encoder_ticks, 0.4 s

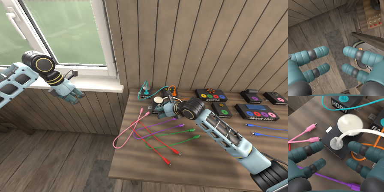R joints 36 35 -46 110 41 -62 102, 552 -56 56, 56 46 -68, 64 -77 1, 39, tips 19 -28 112, 19 28 112, -19 27 112, -19 -27 112. L joints 65 72 -51 101 84 -96 96, 488 377 146, 16 -6 -99, -34 -94 0, 21, tips 19 19 109, 19 -19 109, -19 -19 109, -19 19 109. Torso joints 643. Base. Camera 136 8 529, 73 6 -68, 8 -100 0
2459,2446,1530,3301,2520,1344,3211,39,19,-28,112,19,28,112,-19,27,112,-19,-27,112,2787,2867,1469,3195,3006,953,3136,21,19,19,109,19,-19,109,-19,-19,109,-19,19,109,643,0,0,2048

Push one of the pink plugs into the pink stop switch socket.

2424,2504,1555,3374,2536,1337,3224,39,19,-28,112,19,29,112,-19,27,111,-19,-27,112,2786,2867,1469,3195,3006,953,3136,21,19,19,109,19,-19,108,-19,-19,108,-19,19,109,643,0,0,2048
